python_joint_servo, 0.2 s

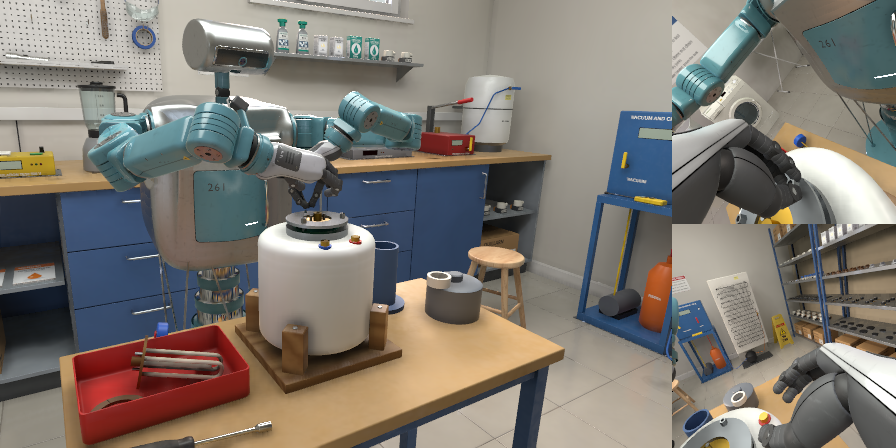R joints 94 13 -56 44 118 -79 2, 596 -4 1090, -58 58 -57, 71 71 0, 36, tips 15 21 124, 24 72 125, 6 72 125. L joints 103 38 -80 103 121 -75 -46, 427 74 1021, -1 0 -100, 35 94 0, 0, tips 16 -38 124, 24 -54 125, 7 -54 125. Torso joints 246. Base. Camera 1330 -409 1243, -82 51 -26, 52 85 3
right.servo_j([1.633, 0.228, -0.982, 0.765, 2.064, -1.376, 0.042])
right.gripper.move(0.036)
right.move_thumb(0.015, 0.021, 0.124)
right.move_index(0.024, 0.072, 0.125)
right.move_middle(0.006, 0.072, 0.125)
left.servo_j([1.800, 0.663, -1.396, 1.798, 2.113, -1.303, -0.795])
left.gripper.move(0.000)
left.move_thumb(0.016, -0.038, 0.124)
left.move_index(0.024, -0.054, 0.125)
left.move_middle(0.007, -0.054, 0.125)
torso.move(0.246)
base.move(0.000, 0.000, 0.000)

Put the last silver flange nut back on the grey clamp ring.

right.servo_j([1.633, 0.228, -0.982, 0.763, 2.065, -1.377, 0.040])
left.servo_j([1.787, 0.657, -1.400, 1.791, 2.099, -1.292, -0.803])
left.move_thumb(0.016, -0.046, 0.121)
left.move_index(0.023, -0.050, 0.124)
left.move_middle(0.006, -0.050, 0.123)
